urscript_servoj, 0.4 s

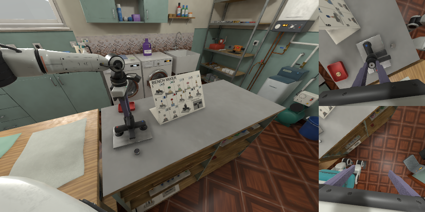R joints 10 132 23 108 -38 102 -150, 290 -332 431, 0 0 -100, 0 -100 0, 128. L joints 120 56 -126 92 -74 79 145, 488 361 171, 1 0 -100, -90 -44 -1, 31. Torso joints 371. Base. Head 22 38. Camera 150 33 552, 73 30 -61, 38 -93 0
servoj([0.1669, 2.3091, 0.4095, 1.8864, -0.6652, 1.7871, -2.6215]) # right
rq_move(0) # right
servoj([2.0957, 0.9711, -2.2008, 1.5970, -1.2876, 1.3828, 2.5333]) # left
rq_move(193) # left
set_torso([0.371])
set_base([0.000, 0.000, 0.0000])
set_head([0.3892, 0.6621])

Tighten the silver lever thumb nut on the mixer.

servoj([2.0913, 0.9661, -2.1984, 1.5859, -1.2790, 1.3888, 2.5263]) # left
rq_move(254) # left
set_head([0.3869, 0.6618])
